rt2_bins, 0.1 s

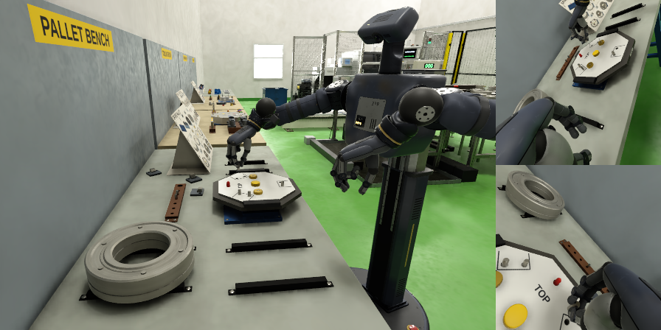R 564 -131 129, 5 1 -100, 100 6 6, 0, tips 15 39 124, 24 55 125, 6 54 125, -10 43 56, -22 42 51. L 442 311 192, 0 0 -100, -57 82 0, 23, tips 15 -28 124, 24 -66 125, 7 -66 125, -10 -40 66, -21 -39 60. Base. Camera 910 803 463, -36 -88 -32, -93 38 0

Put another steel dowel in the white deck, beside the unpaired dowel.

0 111 137 130 128 128 130 255 128 128 128 128 128 128 128 128 128 128 128 128 128 128 128 128 128 128 128 128 128 194 128 128 128 128 128 128 128 128 128 128 128 128 128 128 128 128 128 128
